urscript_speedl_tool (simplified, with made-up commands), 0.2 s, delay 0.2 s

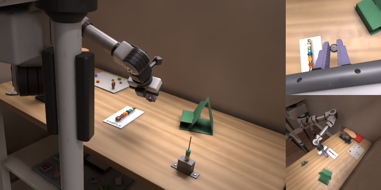R 71 461 1015, 30 78 56, 88 0 -48, 16. Base. Camera 572, 4 41 91, 100 -9 0

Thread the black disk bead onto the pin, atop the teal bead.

speedl(in_tool([-0.083, 0.200, -0.109, -0.18, -0.04, 0.20]), a=5)
rq_move(255)
set_base([0.000, 0.000, 0.00])
